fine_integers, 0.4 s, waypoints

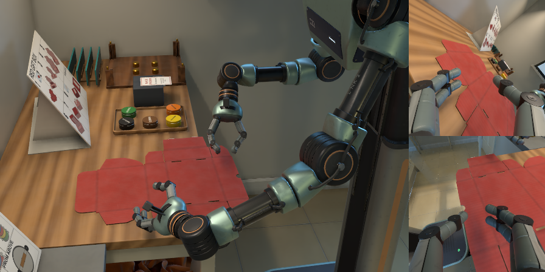R 348 -86 66, 19 74 -65, 97 -24 0, 30, tips 0 -24 146, 12 23 147, -12 23 147. L 588 158 87, 38 -90 -21, -59 -42 69, 56, tips 0 37 146, 12 -36 147, -12 -35 147. Base. Camera 619 1152 834, -14 -86 -50, -99 16 0
34814,-8606,6601,-19380,-15153,-9007,2998,0,-2433,14573,1152,2269,14675,-1151,2279,14685,58841,15811,8659,18346,-3558,8409,5556,0,3713,14566,1151,-3568,14665,-1152,-3538,14700,0,0,0

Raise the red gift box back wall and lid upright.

32478,-7052,2549,-19140,-15296,-8897,2899,0,-2367,14604,1151,2286,14670,-1151,2334,14715,58871,14960,5858,18369,-3558,8409,5596,0,3728,14562,1151,-3591,14657,-1152,-3581,14704,0,-26,-2
